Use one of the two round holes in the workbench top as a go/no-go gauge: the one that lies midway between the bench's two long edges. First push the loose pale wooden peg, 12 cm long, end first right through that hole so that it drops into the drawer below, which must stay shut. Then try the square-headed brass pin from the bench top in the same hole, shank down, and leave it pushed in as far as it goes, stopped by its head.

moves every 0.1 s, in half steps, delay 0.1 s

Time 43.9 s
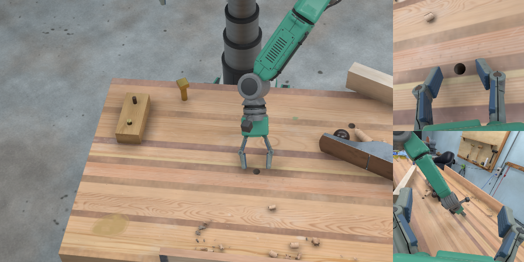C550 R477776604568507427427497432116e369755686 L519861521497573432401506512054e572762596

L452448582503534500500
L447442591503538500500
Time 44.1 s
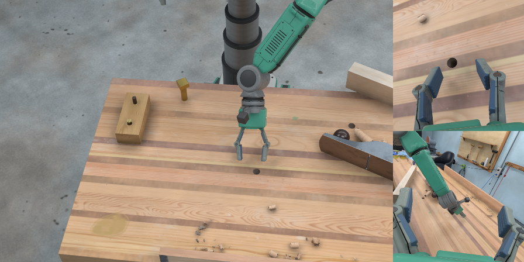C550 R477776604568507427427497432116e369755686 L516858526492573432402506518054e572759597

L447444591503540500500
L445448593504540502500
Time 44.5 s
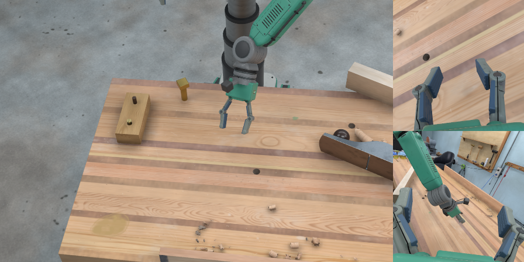C550 R477776604568507427427497432116e369755686 L503846547472574440412505547054e575745604

L443468599506544501500
L441480601504544502500
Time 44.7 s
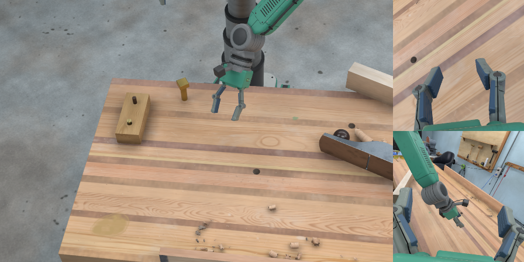C550 R477776604568507427427497432116e369755686 L498842557463575446420504560054e576741606

L441486604504544502500
L442494605506544501500
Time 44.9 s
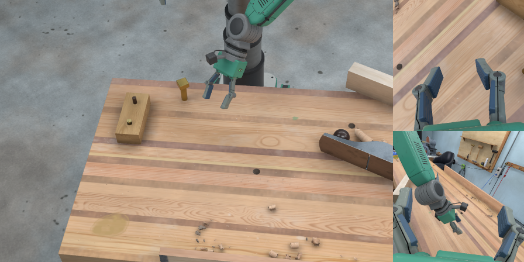C550 R477776604568507427427497432116e369755686 L491841567455576453430503572054e575740608

L444496601506544501500e476496508
L452498585504538502500
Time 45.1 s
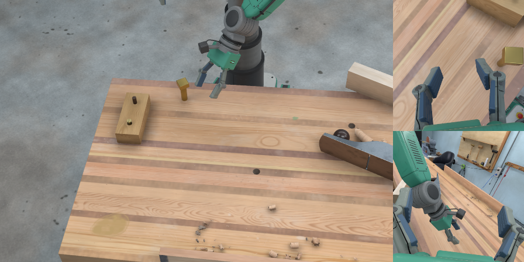C550 R477776604568507427427497432116e369755686 L485840577449577462442502582054e572739609

L464498565504528502500
L475498547503520500500
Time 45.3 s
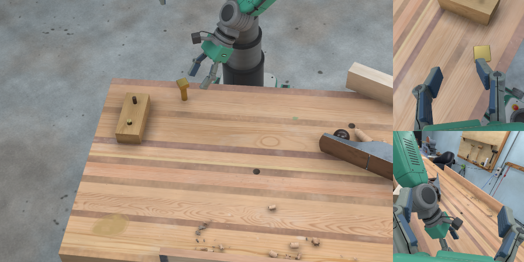C550 R476776604568507427427497432116e369755686 L481840584445577468451501587054e572739609

L486496534501514502500
L493496518501508502500
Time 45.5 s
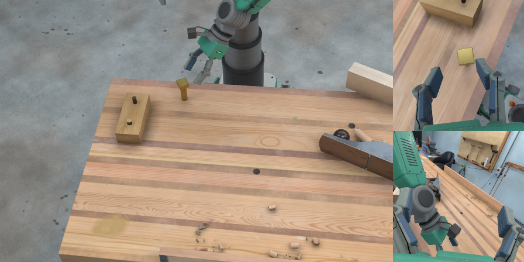C550 R477776604568507427427497432116e369755685 L478840590442577474459500591054e569739610

hold
L503498500500500500500
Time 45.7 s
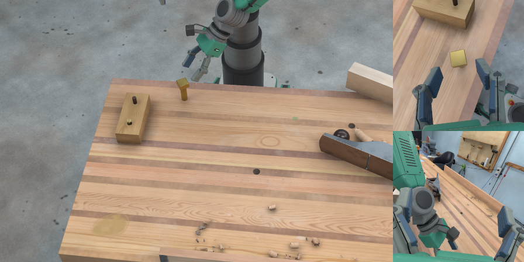C550 R476776604568507427427497432116e369755685 L477840591441577475460500592054e569739610

hold
hold
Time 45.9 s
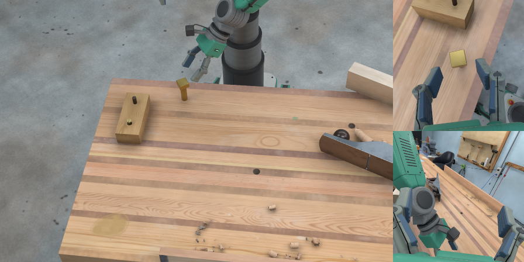C550 R477776604568507427427497432116e369755685 L477840591441577475461500592054e569739610

L497504500
L490514497
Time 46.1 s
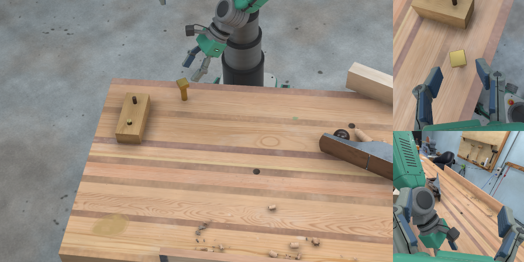C550 R477776604568507427427497432116e369755685 L477841591441577475461500592054e569739610

L484522492
L481526492
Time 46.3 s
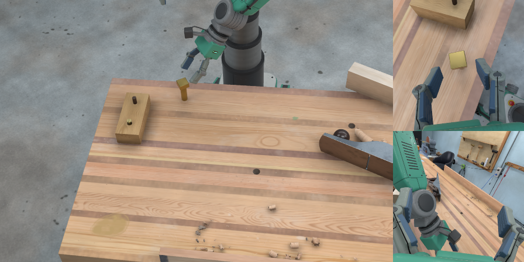C550 R477776604568507427427497432116e369755685 L475843590441577475460500592054e567741608

L484524492
L489518496498498501500
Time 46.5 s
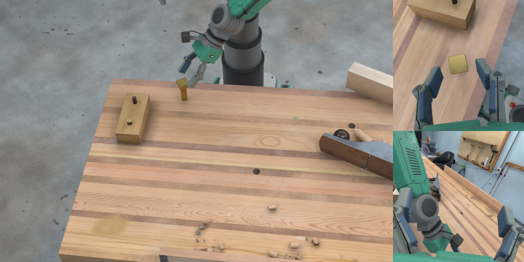C550 R477776604568507427427497432116e369755685 L473846589441577475461500592054e565744607

L493510498
L497506500
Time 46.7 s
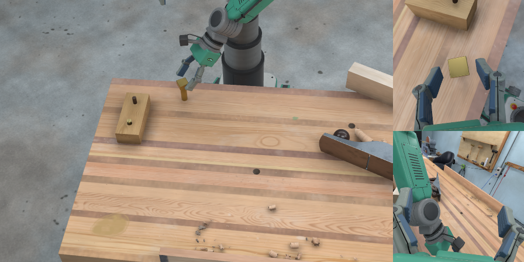C550 R477776604568507427427497432116e369755685 L472848589442577474460500592054e564746606

hold
L501498502
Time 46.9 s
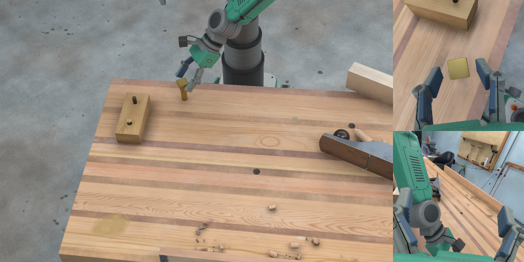C550 R477776604568507427427497432116e369755685 L471848588441577474460500592054e564747606

hold
L501496502500500500460
L503496500500500500460
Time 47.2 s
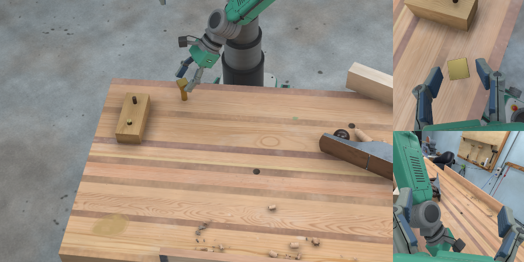C550 R477776604568507427427497432116e369755685 L471848588441577474460500592054e564747606

L504498502500500500460
L504498502
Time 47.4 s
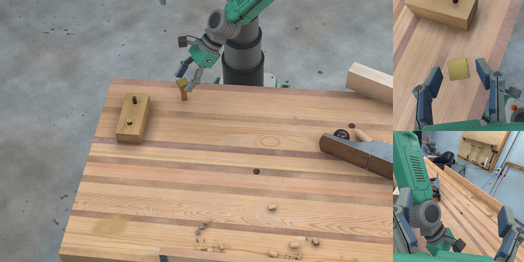C550 R477776604568507427427497432116e369755685 L471848588442577474460500592041e564747606

L502498503500500500460
hold
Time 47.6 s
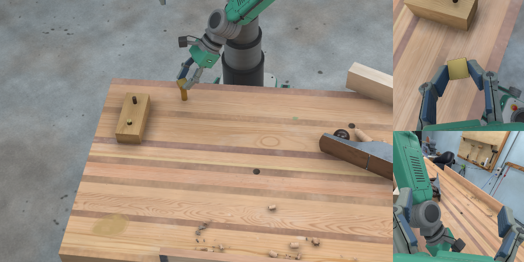C550 R477776604568507427427497432116e369755685 L471848588441577474460500592030e564747606

hold
hold
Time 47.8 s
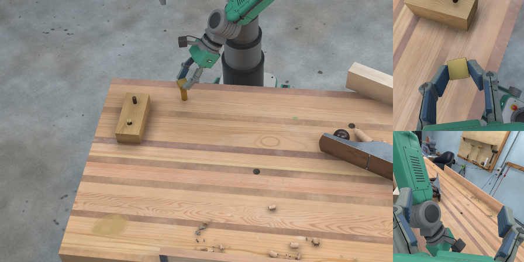C550 R477776604568507427427497432116e369755685 L471848588442577474460500592030e563746606

Le505510491
Le513518485
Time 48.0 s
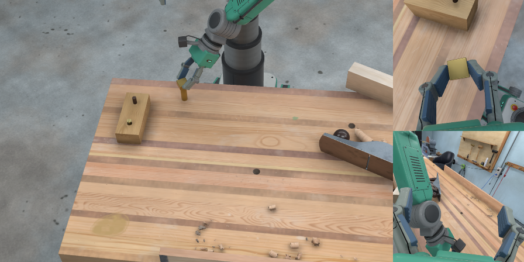C550 R477776604568507427427497432116e369755685 L471848588442577474460500592030e564747605

Le518524481
L506486498
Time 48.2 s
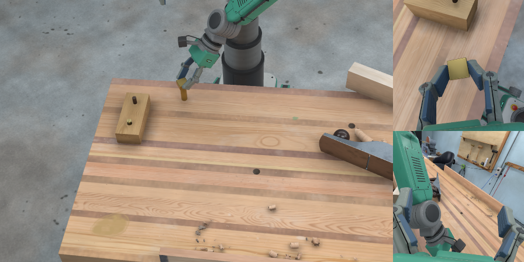C550 R477776604568507427427497432116e369755686 L471848588442577474460500592030e566749603

L510468490500496500500e504476512
L521458469502488499500e499456528
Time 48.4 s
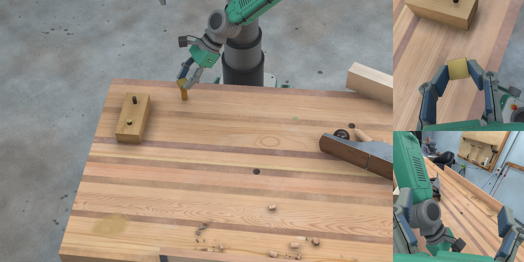C550 R477776604568507427427497432116e369755686 L472846587442577474459500591030e567748604

L542466440505478496500e496454534
L557480416508470494500e493462530
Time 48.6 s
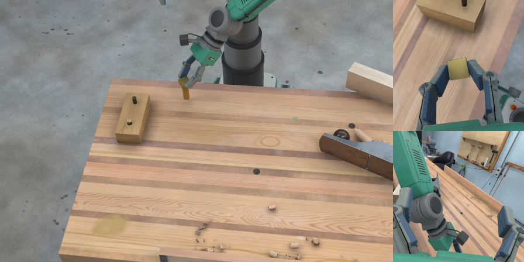C550 R477776604568507427427497432116e369755686 L475843582445578471453499588030e567743607

L561490405507466492500e485474524
L561496405507464492500e493492508
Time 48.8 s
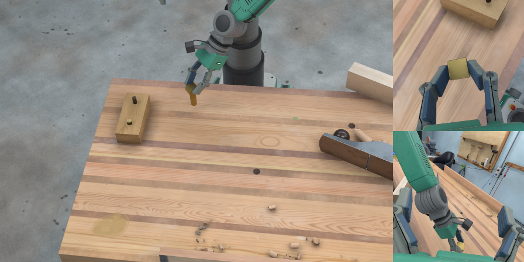C550 R477776604568507427427497432116e369755686 L481842572451581468443498582030e567740610

L562496407507464492500
L563498408507464492500
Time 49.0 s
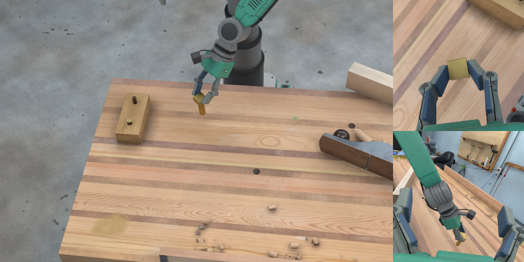C550 R476776604568507427427497432116e369755686 L486842565456582465435498576030e567739610

L565498407508464494500
L563500408508464494500
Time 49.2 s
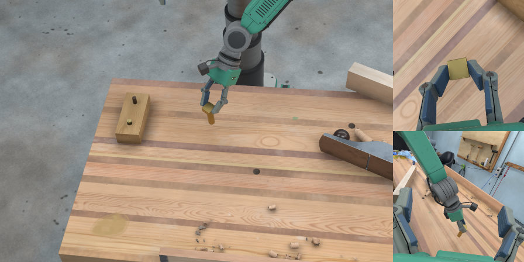C550 R477776604568507427427497432116e369755686 L493842553464585461424497565030e573744605

L562498407510464493500
L561500408507466492500
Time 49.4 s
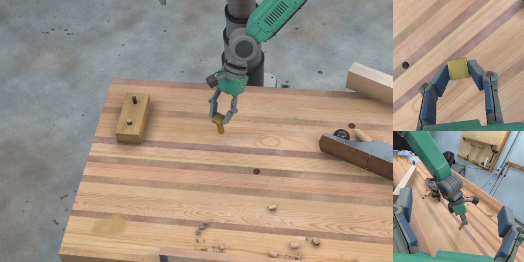C550 R477776604568507427427497432116e369755686 L500843543471587460416497554030e576748602

L561502408507466492500e503546475
L557504416505470494500e496544478
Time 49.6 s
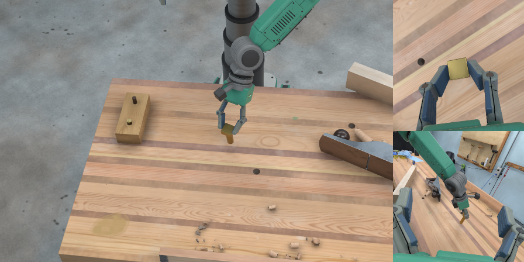C550 R477776604568507427427497432116e369755686 L506843533479589460410498544030e578753599

L546504435505476496500
L533502454503482498500
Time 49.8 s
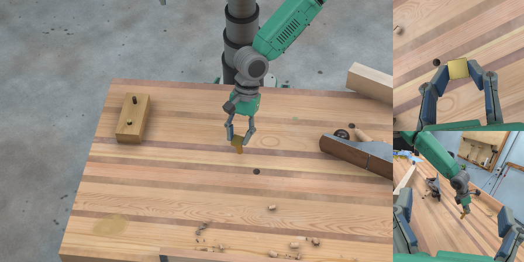C550 R477776604568507427427497432116e369755686 L510844527483590460407499537030e578755598

L522502470500488497500
L514500482
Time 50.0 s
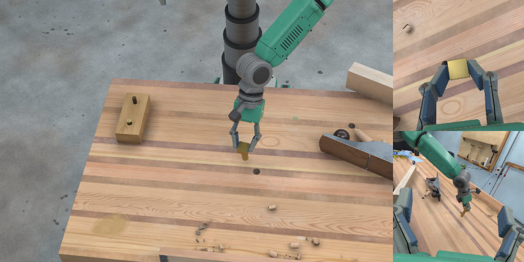C550 R477776604568507427427497432116e369755686 L513845522486591460405499531030e577759596

hold
hold
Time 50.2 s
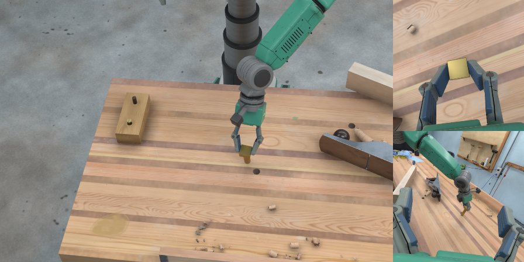C550 R477776604568507427427497432116e369755686 L514845520487591460405500531030e577760596

hold
L511496491504498499500
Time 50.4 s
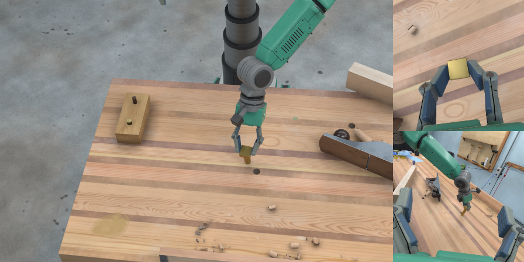C550 R477776604568507427427497432116e369755686 L514845521487591460405500531030e577760596

L521498479510498497500
L528504471515500496500
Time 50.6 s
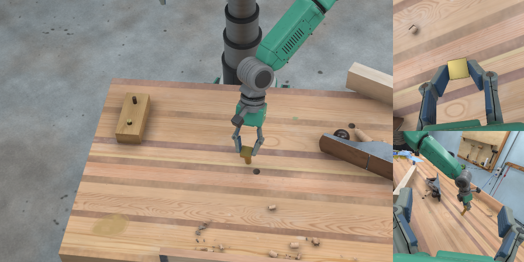C550 R476776604568507427427497432116e369755686 L515845518488592463405500530030e578763595

L525506473513500497500
L520504480509500498500
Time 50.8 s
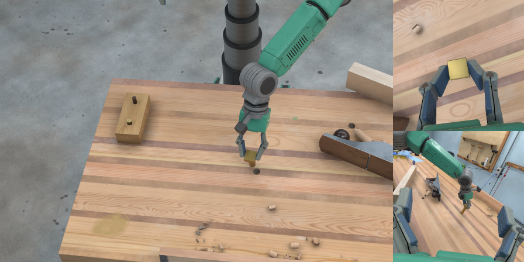C550 R477776604568507427427497432116e369755686 L518847515489594468405500530030e578767593

L514500489504500499500
L508502494502500499500
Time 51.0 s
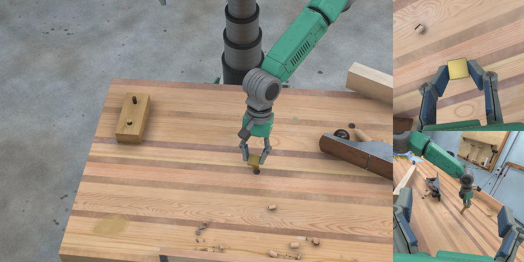C550 R477776604568507427427497432116e369755686 L519847514490595470405499530030e578769592

L502504496
L499504496
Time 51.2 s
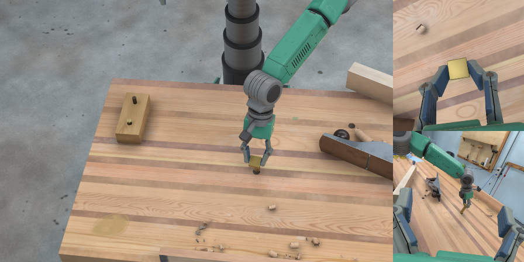C550 R477776604568507427427497432116e369755686 L519848513490595470405500530030e577771592

L499502496
L503500500494500502500
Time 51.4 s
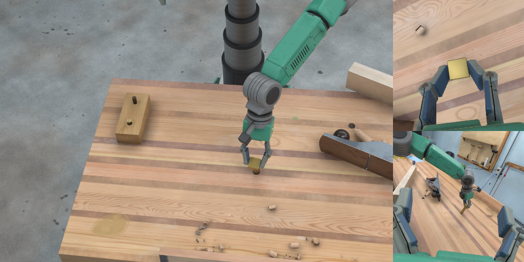C550 R477776604568507427427497432116e369755686 L519849512490595470405500530030e576772592

L505498506487500503500
L508498514476498505500
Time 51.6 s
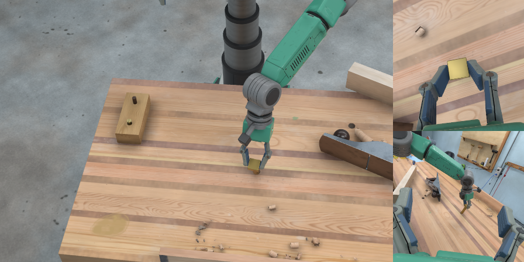C550 R477776604568507427427497432116e369755686 L519849512490594466405500530030e577770592

L509502518472498509500e509448515
L508508524469500512500e493442520
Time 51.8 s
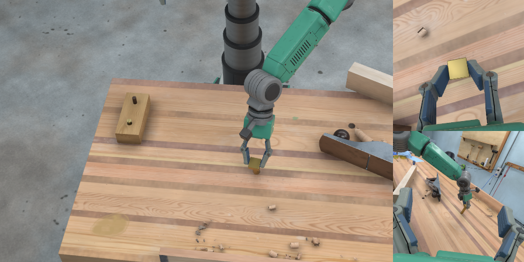C550 R477776604568507427427497432116e369755686 L519850514487589457404500529030e579764594

L507510525470502510500
L507516522475500507500
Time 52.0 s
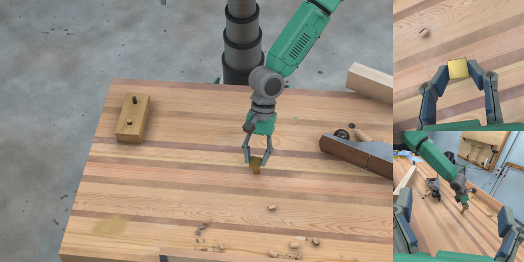C550 R477776604568507427427497432116e369755686 L520851516483583447405500530030e577757597

L507520520479500506500e432474527
L505528516488500504500e455500510
